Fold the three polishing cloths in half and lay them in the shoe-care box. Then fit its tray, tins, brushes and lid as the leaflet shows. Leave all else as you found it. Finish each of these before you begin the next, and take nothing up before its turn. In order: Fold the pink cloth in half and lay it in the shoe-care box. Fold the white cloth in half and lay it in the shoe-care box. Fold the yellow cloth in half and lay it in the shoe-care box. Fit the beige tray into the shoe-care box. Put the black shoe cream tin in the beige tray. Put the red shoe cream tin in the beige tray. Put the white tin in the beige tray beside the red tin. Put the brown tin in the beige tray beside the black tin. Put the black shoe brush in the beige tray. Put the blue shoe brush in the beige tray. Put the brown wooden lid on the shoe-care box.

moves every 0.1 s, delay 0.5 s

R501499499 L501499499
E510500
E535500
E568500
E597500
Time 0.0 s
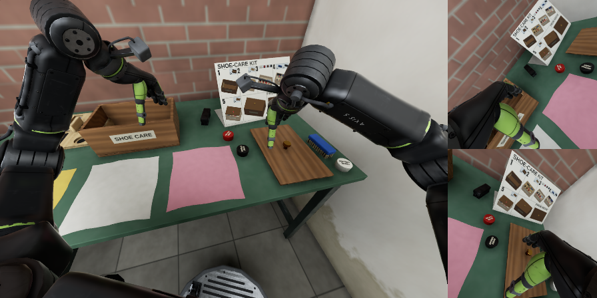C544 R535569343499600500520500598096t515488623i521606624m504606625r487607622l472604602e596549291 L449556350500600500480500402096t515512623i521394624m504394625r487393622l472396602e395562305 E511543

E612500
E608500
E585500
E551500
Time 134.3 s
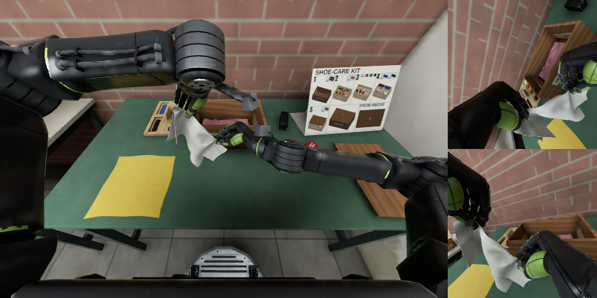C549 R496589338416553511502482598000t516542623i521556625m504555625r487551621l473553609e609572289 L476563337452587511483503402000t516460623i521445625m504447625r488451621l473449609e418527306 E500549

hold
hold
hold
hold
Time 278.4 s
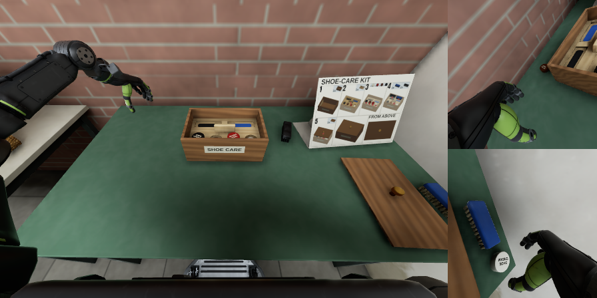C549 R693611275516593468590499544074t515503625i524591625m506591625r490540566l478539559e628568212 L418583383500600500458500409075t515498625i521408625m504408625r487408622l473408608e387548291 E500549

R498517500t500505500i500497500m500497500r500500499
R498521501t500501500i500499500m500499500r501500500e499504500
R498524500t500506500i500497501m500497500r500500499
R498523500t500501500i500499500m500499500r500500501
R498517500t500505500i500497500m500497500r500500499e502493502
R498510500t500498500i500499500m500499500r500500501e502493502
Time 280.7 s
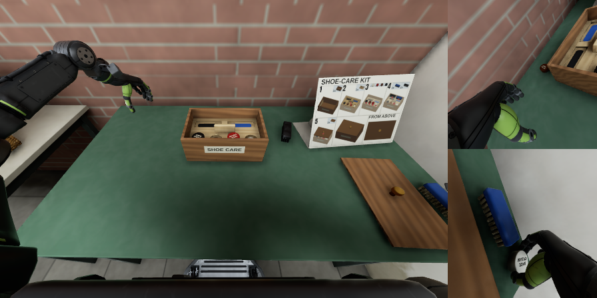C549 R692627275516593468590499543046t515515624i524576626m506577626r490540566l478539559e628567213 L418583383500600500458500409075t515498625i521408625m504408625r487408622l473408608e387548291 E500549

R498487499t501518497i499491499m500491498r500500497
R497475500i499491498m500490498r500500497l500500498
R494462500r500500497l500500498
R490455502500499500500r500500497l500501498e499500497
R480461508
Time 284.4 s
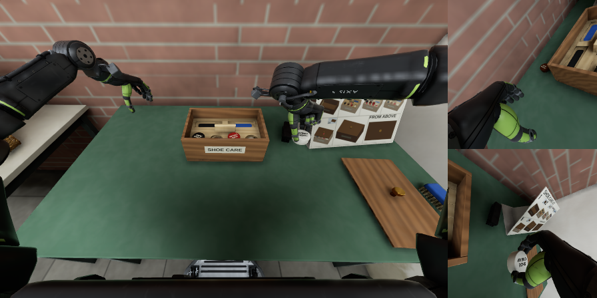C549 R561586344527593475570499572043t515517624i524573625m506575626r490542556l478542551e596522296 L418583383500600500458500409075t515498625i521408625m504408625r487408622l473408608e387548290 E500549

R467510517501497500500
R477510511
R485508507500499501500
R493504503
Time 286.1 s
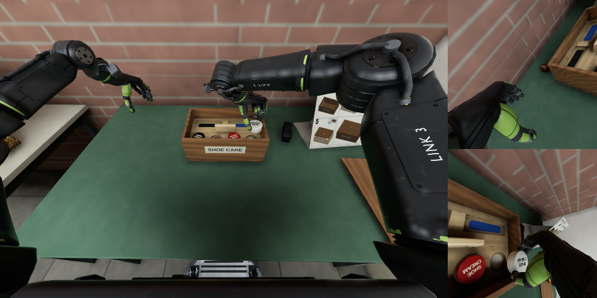C549 R528590363528593477563500577043t515517624i524573625m506575626r490542556l478542551e559526310 L418583383500600500458500409075t515498625i521408625m504408625r487408622l473408608e387548290 E500549

R501521499501500501500
R501519499
R502514499
R501509499
hold
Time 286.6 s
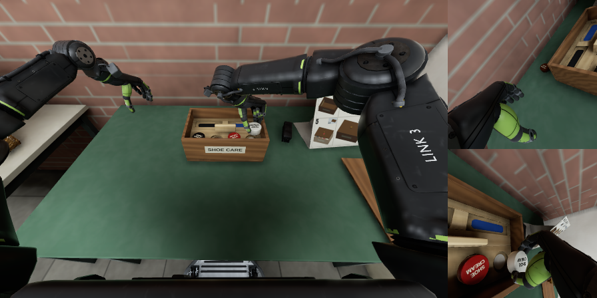C549 R528594363528593477563500578043t515517624i524573625m506575626r490542556l478542551e559528311 L418583383500600500458500409075t515498625i521408625m504408625r487408622l473408608e387548290 E500549

hold
hold
R501499499
R501501499
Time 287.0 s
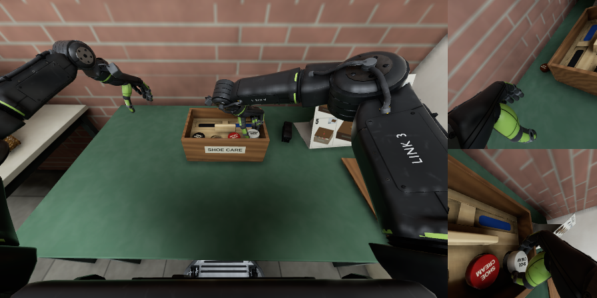C549 R528603363527594478563500577043t515517624i524573625m506575626r490542556l478542551e559532312 L418583383500600500458500409075t515498625i521408625m504408625r487408622l473408608e387548290 E500549

R501502499
R501503498
R501504498i499493499m500490497r500501500
R501504499
R501502499
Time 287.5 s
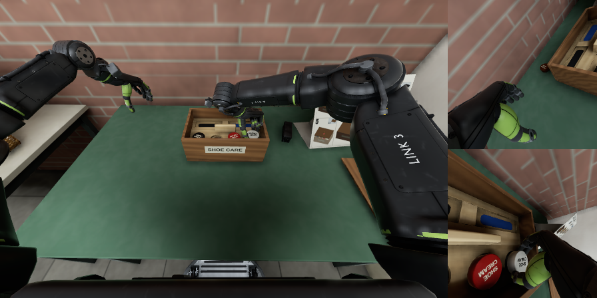C549 R528604363527594478563500578043t515517624i524573625m506575626r490542556l478542551e559533312 L418583383500600500458500409075t515498625i521408625m504408625r487408622l473408608e387548290 E500549

hold
hold
R501499499
Rt500514498i500494499m500493498
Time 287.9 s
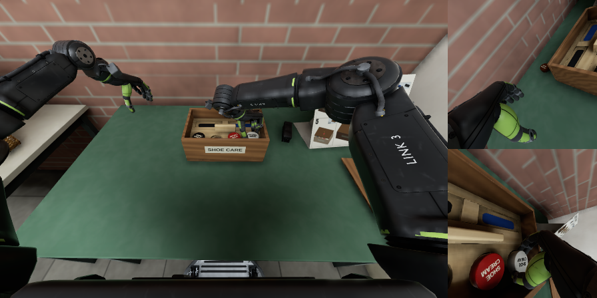C549 R528606363527594478563500578043t515517624i524574625m506575626r490543556l478542551e559534313 L418583383500600500458500409075t515498625i521408625m504408625r487408622l473408608e387548290 E500549

Rt500505500i500498500m500497500
Rt500499500i500501500m500501500
Rt500497500i499504500m500503500
Rt500495500i500505500m500505500
Rt500496500i500504500m500504500
Rt500499500i500504500r500499502l500499502
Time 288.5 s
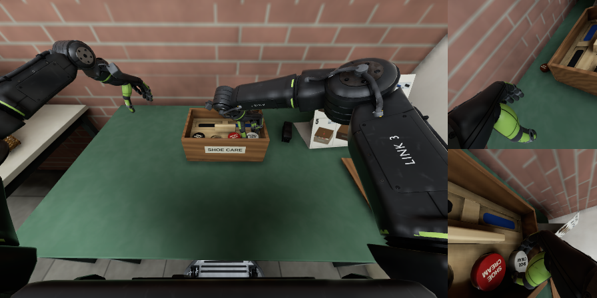C549 R528607363527594478563500577043t515517624i524574625m506576626r490543556l478542551e559535313 L418583383500600500458500409075t515498625i521408625m504408625r487408622l473408608e387548290 E500549

Rr500497504l500499503
Rr500498506l501497504
Rr500499504l501499505
hold
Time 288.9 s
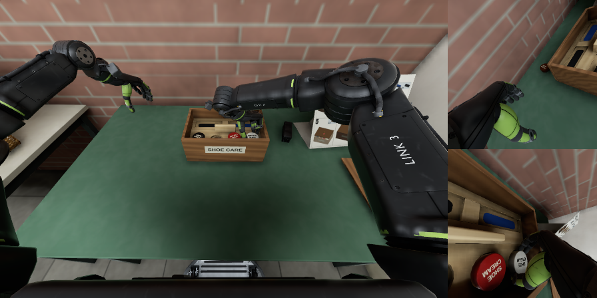C549 R528607363527594478563500577051t515512625i524578626m506580626r490543556l478542551e559535313 L418583383500600500458500409075t515498625i521408625m504408625r487408622l473408608e387548290 E500549

R501496499r500500502l500500503
R501493499m500499500r500500504l500500503
R501487499t500506500i500497500m500497499r500500503l500500502
R501480499t500508499i500496500m500495499r500500501l501500500
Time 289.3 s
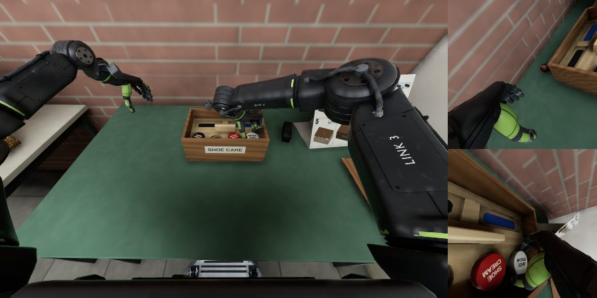C549 R528607363527594478563500577054t515512625i524581626m506581626r490540561l479539554e559535313 L418583383500600500458500409075t515498625i521408625m504408625r487408622l473408608e387548290 E500549

R499469500t500505499i500498499m500498499l500500499
R499460500t500497500i500503500m500503500r500500501l500499500
R506462496501500502500t500491500i500506500m500507500l500500501
R518471490504500505500
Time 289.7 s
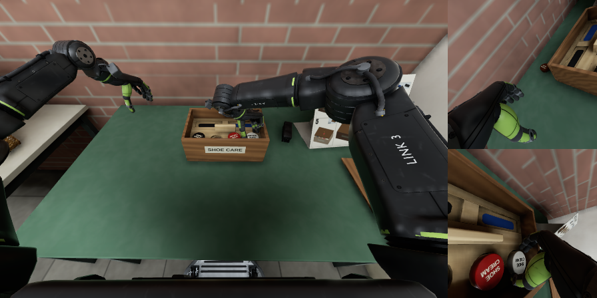C549 R528605363527594478563500577053t515512625i524581626m506581626r490540565l479539559e559534313 L418583383500600500458500409075t515498625i521408625m504408625r487408622l473408608e387548290 E500549

R531481483506500507500t500494500i500504500m500504500
R540488478507501509500t500496500i500503500m500503500
R543491476508501510500
R543492476508501510500t500497500i500502500m500502500
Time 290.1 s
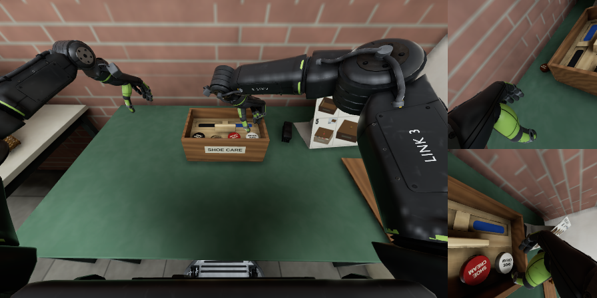C549 R527591363527594478563500578048t515516624i524580625m506579625r490540565l479539559e559528311 L418583383500600500458500409075t515498625i521408625m504408625r487408622l473408608e387548290 E500549

R539492478507500509500t500498500e552498469
R534493481506500508500m500501500
R526495485505501506500i500501500
R518497490503501503500
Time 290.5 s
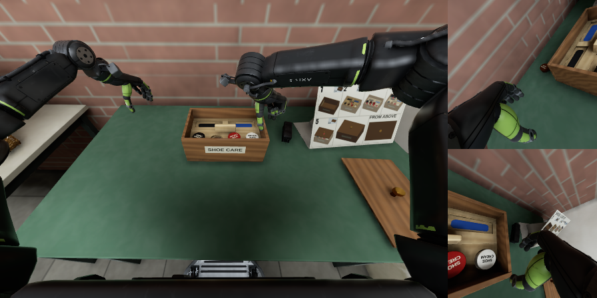C549 R540584356516598487564500577061t515509624i524585625m506585625r490540566l479539560e577521305 L418583383500600500458500409075t515498625i521408625m504408625r487408622l473408608e387548290 E500549

R509498495501500501500
R503498498
hold
hold
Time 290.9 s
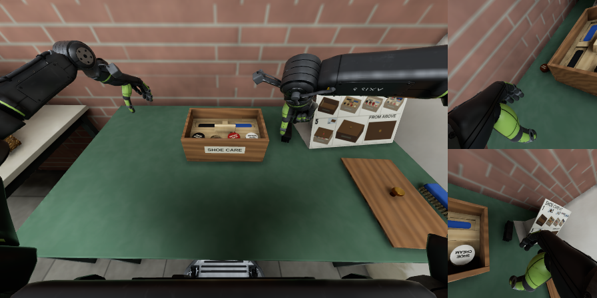C549 R555582348503600498564499577065t515507624i524587625m506587625r490540566l479539560e600520291 L418583383500600500458500409075t515498625i521408625m504408625r487408622l473408608e387548290 E500549

hold
hold
Lt500501500i500499500
Lt500504500i501495500m500497500r500507499l500499500
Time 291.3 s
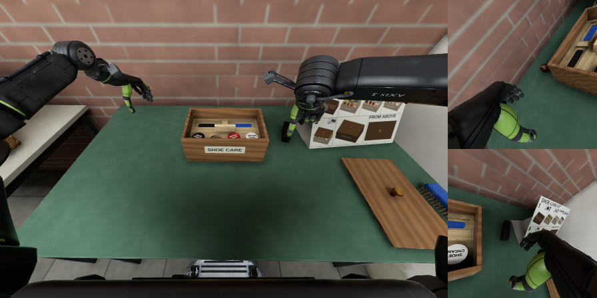C549 R558581346501600500564499577065t515507624i524587625m506587625r490540566l479539560e606521287 L418583383500600500458500409075t515498625i521408625m504408625r487408622l473408608e387548290 E500549

Lt500508500i502491500m501493501r501532490l502518503
Lt500511499i502489499m502489500r502549467l506546491
Lt500510498i502494499m502489499r503541451l507553465
Li501495499m501493499r502520460l504532451
Lr501504478l500508464
Lr500500493l499497484
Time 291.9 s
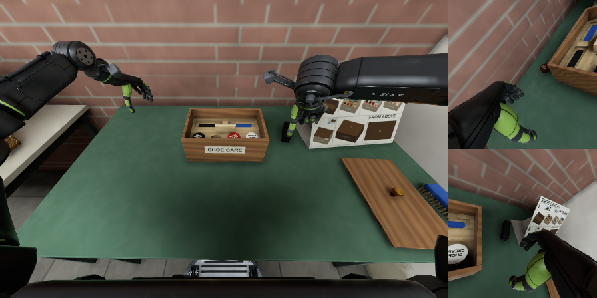C549 R558581346501600500564499577065t515507624i524587625m506587625r490540566l479539560e606521287 L418583383500600500458500409080t515501625i522405626m504406625r487412621l473408608e387548290 E500549

Lr500499496
Lr500500498l501500498
Lr500500499l501500499 B500500493
B500500478
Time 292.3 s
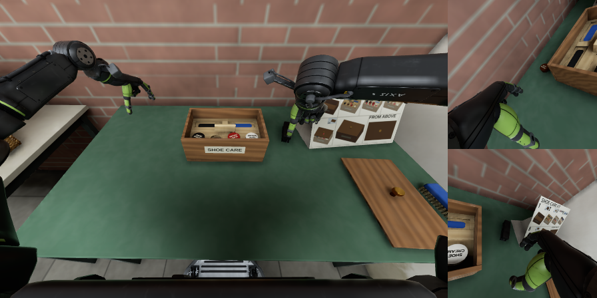C549 R558581346501600500564499577065t515507624i524587625m506587625r490540566l479539560e606521287 L418583383500600500458500409096t515512623i524395624m506395625r490460572l479463569e387548290 E500549

B500500460
B500500446
B500500441
B500500444
B500500455
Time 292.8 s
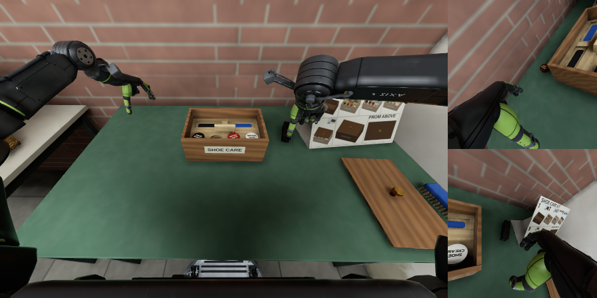C549 R558581346501600500564499577065t515507624i524587625m506587625r490540566l479539560e606521287 L418583383500600500458500409096t515512623i524394624m506394625r490460566l479461560e387548290 E500549

B500500472
hold
hold
hold
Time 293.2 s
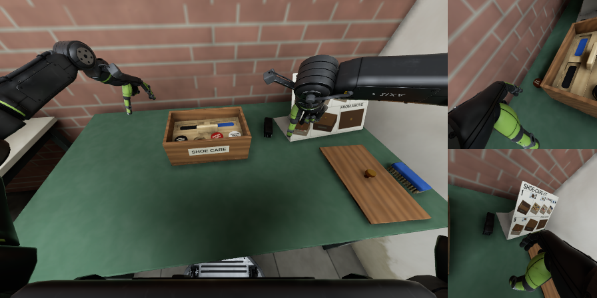C549 R558581346501600500564499577065t515507624i524587625m506587625r490540566l479539560e606521287 L418583383500600500458500409096t515512623i524394624m506394625r490460566l479461560e387548290 E500549

hold
hold
hold
hold
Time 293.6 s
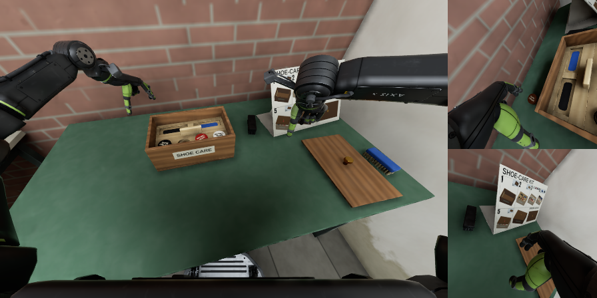C549 R558581346501600500564499577065t515507624i524587625m506587625r490540566l479539560e606521287 L418583383500600500458500409096t515512623i524394624m506394625r490460566l479461560e387548290 E500549

hold
hold
hold
hold
hold
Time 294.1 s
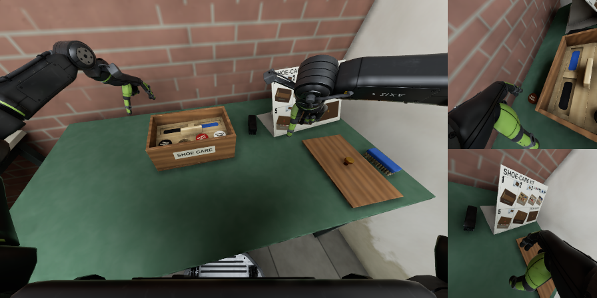C549 R558581346501600500564499577065t515507624i524587625m506587625r490540566l479539560e606521287 L418583383500600500458500409096t515512623i524394624m506394625r490460566l479461560e387548290 E500549

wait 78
L502500504500496500500t500499501i500502501m500501501
L503501510500492500500t500496501i500504501m500503500
L504503516500488500500
L505504519501485500500t500495502i500504501m500505500
L506504521501483501500t500494502i500503501m500502501r500500499l500500499
L505504521501483501500t500487503i500507502m500506501r500500497l500500498
L505504521501483500500t500497501i500501500m500502500r500500499l500500499
L505504520500483500500t500489502i500505501m500507500r500499498l500500499
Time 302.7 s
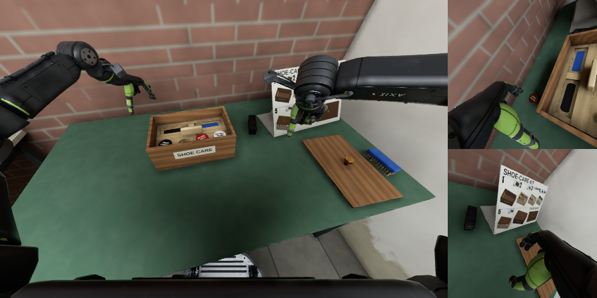C549 R558581346501600500564499577065t515507624i524587625m506587625r490540566l479539560e606521287 L418584385500600500463500407096t515512623i524396625m506395625r490460566l479461560e388548292 E500549

L506505520500483500500t500504498i500500498m500503499r500500502l500500501
L506506520501484500500i500501499m500504500
L505513517501487501500i500500499
L504520514501490501500t500500499i500503500m500502500
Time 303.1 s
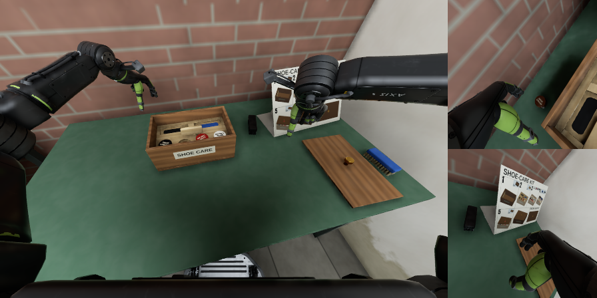C549 R558581346501600500564499577065t515507624i524587625m506587625r490540566l479539560e606521287 L420586394500600500486500401087t515503626i524401626m506400626r490460565l479461559e395547298 E500549

L504530510500494500500t500496500i500504500
L504537507t500491501i500504500m500505499r500500499l500500499
L503538505t501479501i499510501m500511499r500500497l501500497
L502535503501500501500t500498500i500501500m500501500r500499500l501500500
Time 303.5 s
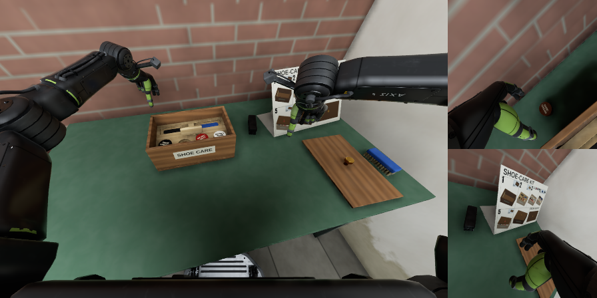C549 R558581346501600500564499577065t515507624i524587625m506587625r490540566l479539560e606521287 L423589404501600500511500401080t515500626i524404626m506406625r490460566l478461559e406547305 E500549

L502526502t500505499m500497501r500500501
L502517501l500500502
L501507499
L501502498
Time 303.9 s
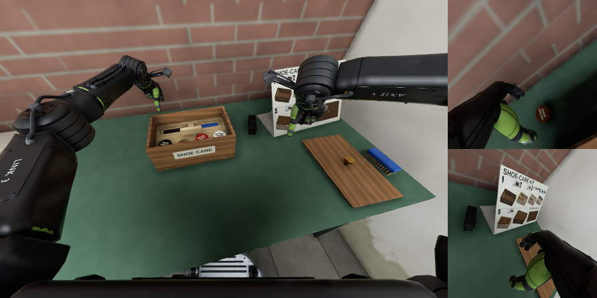C549 R558581346501600500564499577065t515507624i524587625m506587625r490540566l479539560e606521287 L424601409500600500520500402075t515499625i524408626m506408625r490460566l478461559e415553309 E500549

hold
hold
hold
hold
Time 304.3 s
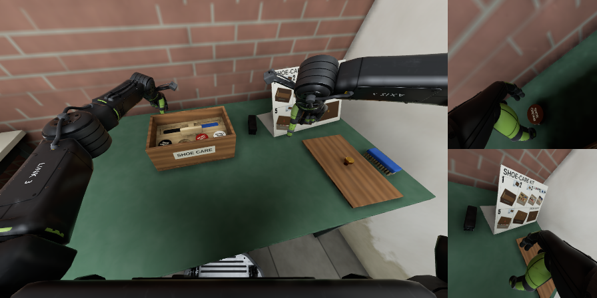C549 R558581346501600500564499577065t515507624i524587625m506587625r490540566l479539560e606521286 L425613411500600501521501402072t515496625i524409626m506410626r490460566l479461559e420559311 E500549

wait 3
L501503498t500499500
L501509498
L501515499t500494500i500502500m500503499r500500499l500500499
L500517500t500498500i500503500m500502500r500499500l501500500
L501519500t500495500m500503500r500500499l500500499
L501519499t500499500i500502500r500500501l500500501
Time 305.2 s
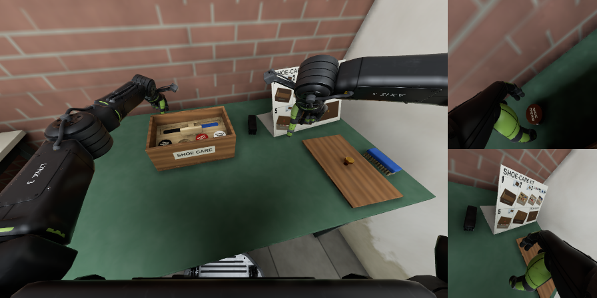C549 R558581346501600500564499577065t515507624i524587625m506587625r490540566l479539560e606521287 L425614411500600501520501402074t515498624i524409626m506409626r490460566l479461560e420560311 E500549

L500514498t500495500m500503500r500500499l500500499
L500508498t500501500m501500500r500500501l500500501
L500503498
Lm500499500
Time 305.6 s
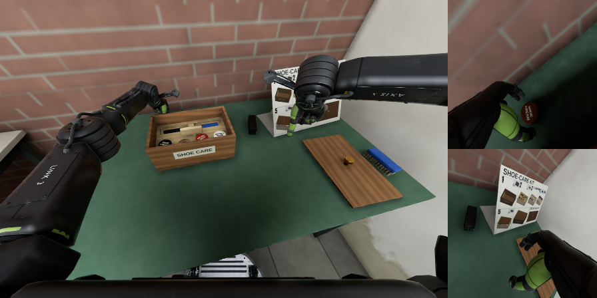C549 R558581346501600500564499577065t515507624i524587625m506587625r490540566l479539560e606521287 L426621411500600501520501402068t515494624i524411626m506411625r490460566l479461559e423563311 E500549

hold
Lt500496500i500504500m500505500
hold
Lt500496500i500504500m500505500
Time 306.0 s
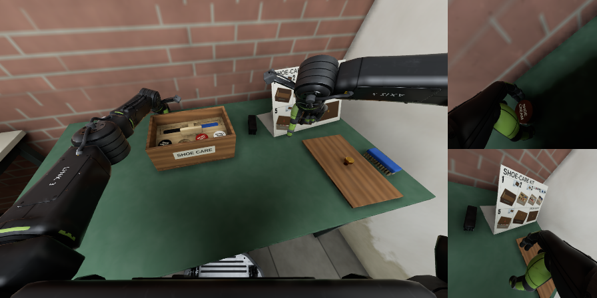C549 R558581346501600500564499577065t515507624i524587625m506587625r490540566l479539560e606521287 L426627412500600501520501402064t515492625i523412626m506413625r490460566l479461559e427566312 E500549

Lt500496500i500505500m500505500
Lt500496500i500505500m500505500
Lt500496500i500505500m500505500
Lt500496500i500505500m500505500
Lt500496500i500505500m500502500
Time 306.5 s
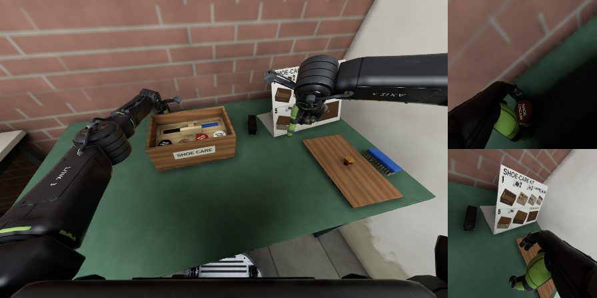C549 R558581346501600500564499577065t515507624i524587625m506587625r490540566l479539560e606521287 L426627412500600501520501402060t515491625i523415626m506416626r490460567l478461560e428567312 E500549

Lt500501500i500505500m500500499
Lt500497500i500501500m500503499r500500499
Lt500490498i500504499m500506498r500500497l500500498
Lt501482497i499506498m500509498l501500497
